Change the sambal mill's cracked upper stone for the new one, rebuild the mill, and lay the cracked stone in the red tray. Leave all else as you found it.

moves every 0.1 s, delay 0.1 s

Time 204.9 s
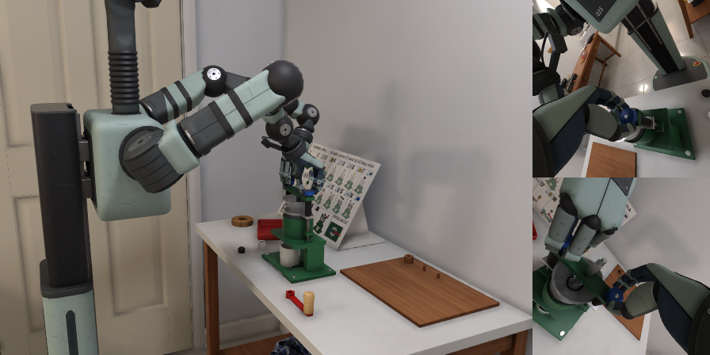C514 R528591584500600500591500541022t513521604i520555605m505556605r492535548e505517513 L515592610500600500547500588021t512478604i520443605m505444605r491464547e459522629

R499499498500464500500t499500500 L498499499500464500500i500499500m500499500
R499499498500451500500t499500500i500501500m500501500e514520454 L498500499500453500500t501501500
R499499499501446500500t499499500i500501500m500501500 L498500500500448500500i500498501m500499500
R499499500501445501500t500497500i500502500m500503500 L498499500500446500500t502502500i500497500m500497500e465508539
R498499500501445500500t500494500i500506500m500508500r500499502 L499498500500447500500t502506500i500493500m500492500r500501503
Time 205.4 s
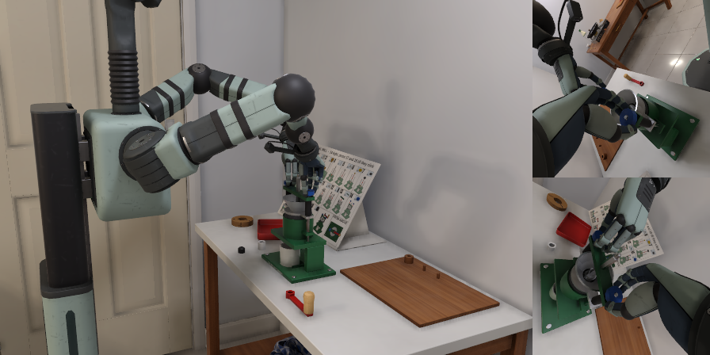C514 R528591584500600499539501592027t513519605i520558605m505558606r492535548e509522497 L515593610500600500475499597026t511481605i520441605m505442605r491464547e447522645

R499499499501445500500t500494500i500508500r500499505 L498499500499447499500t502508499i500493500r500502505
R500500499501445500500i500506500 L499499499499447499500t501505499i500496500r500502505
R499500499501444501500t500504500i500498500m500497500r500500505 L500499499500447499500t500495500i500502500m500503500r500501506
R499500499501445501500t500507500i500493500m500494500 L500499500500447500500t500494500i500507500m500506500r500500504e507489489
R499500498501445500500i500490500 L500499500500447500500i499510500
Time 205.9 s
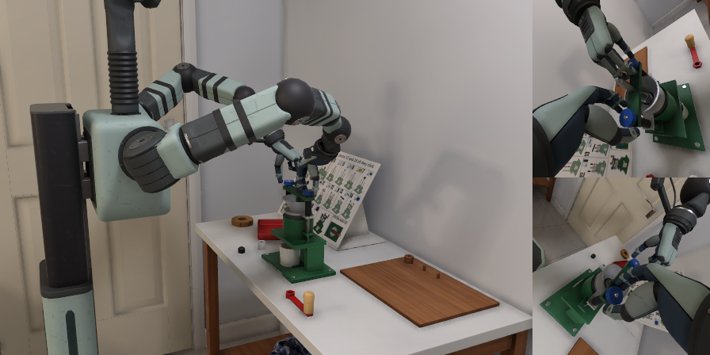C514 R528592584500600500443500582035t513516605i520563605m505564606r492533554e510525503 L515592610500600500406500535035t513485604i520436605m505437605r492467554e435521653

R498500499501445500500t500505500i500495500m500494500 L499499500500446499500t500496500i499505500m501505500
R498498499500447500500t500502500m500497500 L499498499500448499500i500504500m501505500
R499499497500457500500t500504499m500498499 L499499499500457499500t500497500i500499500m500504500
R499499497500468500500t501510497i499496499m500497498r500500498 L500499498500468500500t500499500m500499500
R498499498499483500500t501514496i499493498m500494497 L500499498500483500500t501495499i499502499m500502499r500500499
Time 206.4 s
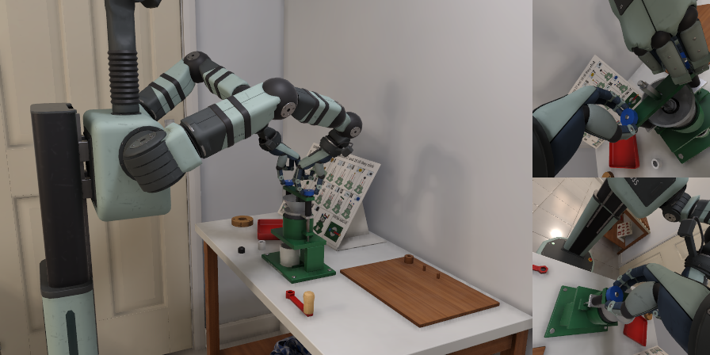C514 R528591583500600500400500508024t513522604i520558605m505559605r492534555e503526532 L515592610500600500413500451025t512480604i520442605m505444605r492466556e447513636

R498499499499494500500r500500497 L499499498500494500500t502489498i499506499m500505498r500500498
Rt500514496i499493498m500493498 Lt502485496i499508498m500507497r500500497
Rr500500498 Lt502488497i500505499m499505498
Rr500500498 Lt502491498i500504499m499504499r500500498
Ri499494499r500500498 L500499499r500500498
Lm500504499r500500498
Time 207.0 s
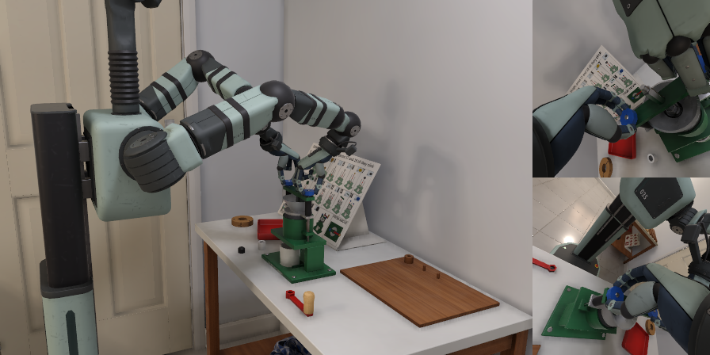C514 R528591583500600500400500498022t514523604i520556605m505557605r492534551e502528536 L515592610500600500418500443023t511479604i520444605m505444605r492466552e450512631

R497499498t499514496r500500498 Lr500500498
Lt502489497i499504499r500500498
Lt502487497i499505499m500505498r500499498
R498499499r500501499 Lt503485496i499506499r500499498
hold
R498499499500506500500 L499499499500505500500m500505498r500499499e499505508
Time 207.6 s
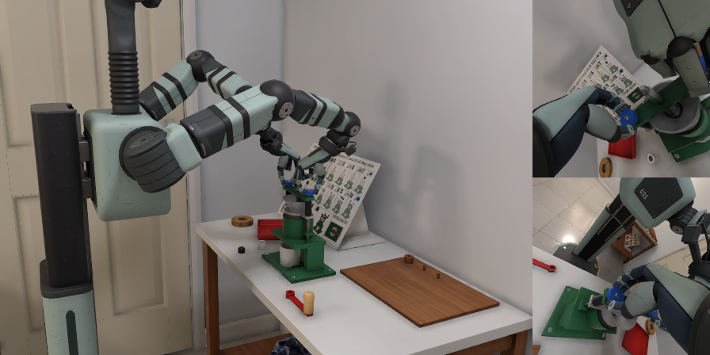C514 R528591583500600500400500498022t513522604i520556605m505557605r492534548e502527535 L515592610500600500418500443023t511480604i520444605m505444605r492465549e450512631

R498499499500517500500 L499499499500515500500r500499499
R497499499500531500500r499501499 L499500499500529500500
R497499500500545500500 L499500499500542500500
R498499500500553500500 L499500499500549500500
R498499500500555500500e518507439 L499500499500551500500e476523535
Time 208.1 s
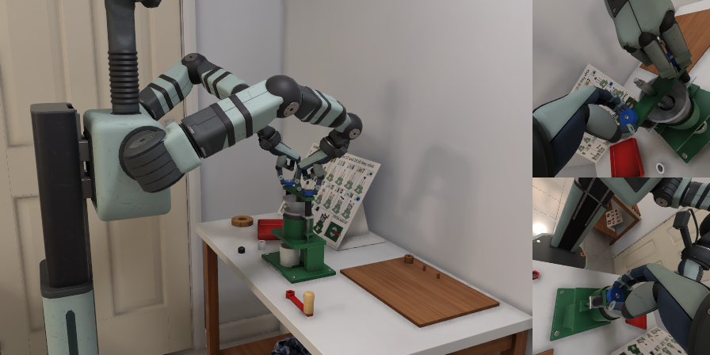C514 R528592583500600499408500539022t511522604i520555605m505557605r491535547e506524523 L515592610500600500403500478022t512479604i519444605m505445605r491464547e443515643

R499498500500556499500 L499500499500552500500t501487497
R499498500500556499500 L499500498500552500500
R499498501500556500500 L499500499501553500500
R500499500500556500500 L499500499501553500500
R500499500500557500500t503515496i499496499r500501500e498496495 L499500499500552500500
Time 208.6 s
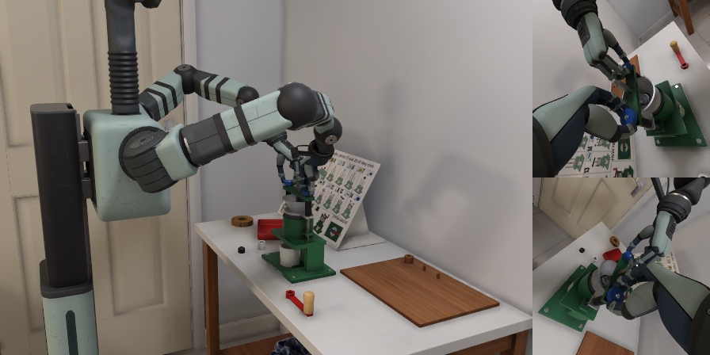C514 R527592583500600499485501599022t511522604i520555605m505557605r491536547e511527496 L515592610500600500424500565022t512479604i520444605m505445605r491464547e436523654

R500499500500557499500 L498500499500552500500
R500499500500557499500 L498500499500552500500
R500499500500556500500 L498500499500552500500t499487497i499507498
R500499500500550500500e488486551 L498499499500546500500
R500499500500540499500e485487546 L498499499501536500500
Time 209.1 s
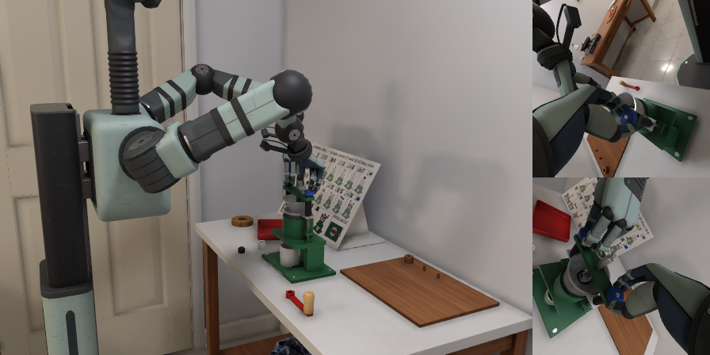C514 R527592584499600500576501565022t512523604i520556605m505558605r491537547e508520504 L515593610500600500509500600022t513479604i520444605m505445605r491464547e451522639

R500499499t501507498i500497499m500497499e488489525 Lt500494498i500504499m500502499
R499499499500495500500t500501500i500501500m500501500 L499499499500495500500t501500500i501500500m500501500
R499499498500472501500t500499500 L499500499500473500500t501501500i500499500m500499500
R499499498500455501500i500501500m500501500 L499500499500458500500
R499499498500447500500t499500500i500501500m500501500 L498500499500451500500t501500500i499499500m500499500e468507543
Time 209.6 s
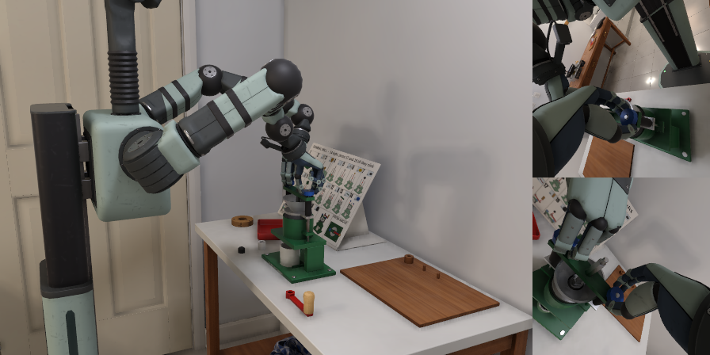C514 R527592584500600500586500551025t513521604i520557605m505559605r491537547e505516510 L515593610500600500523500597025t512481604i520443605m505443605r491464547e454522635

R499499499501444500500t499500500i500501500m500501500 L499499500500449500500t500501500i500499500m500499500
R499499500501443500500t500496500i500504500m500505500 L498499500500449500500t500504500i500495500m500495500
R499499499501443500500t500493500i500507500m500507500r500499504 L499498500499449500500t500507500i500493500m500493500r500501504
R499499499502443501500t500492500i500506500m500505500e506511512 L499498500499448499500t500505500m500494500r500502505
R499500499501444501500t500495500r500499504 L500499500500448499500m500496500r500502506
